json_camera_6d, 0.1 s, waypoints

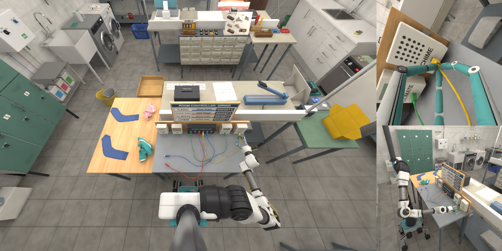R 503 115 1215, 1 -59 81, 0 81 59, 6, tips 0 -9 200, 8 5 200, -8 5 200. Base. Head 0 60. Camera 2019, -1 -50 -87
{"arm": {"position": [0.503, 0.115, 1.215], "rotation": [1.000, 0.004, -0.005, 0.000, 0.809, 0.588], "gripper": 0.006, "thumb": [0.000, -0.009, 0.200], "index": [0.008, 0.005, 0.200], "middle": [-0.008, 0.005, 0.200]}, "base": [0.000, 0.000, 0.000], "head": [-0.002, 1.051]}

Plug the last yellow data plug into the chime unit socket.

{"arm": {"position": [0.503, 0.106, 1.219], "rotation": [1.000, 0.000, 0.000, 0.000, 0.814, 0.581], "gripper": 0.004, "thumb": [0.000, -0.008, 0.200], "index": [0.007, 0.005, 0.200], "middle": [-0.006, 0.004, 0.200]}, "base": [0.000, 0.000, 0.000], "head": [0.002, 1.053]}
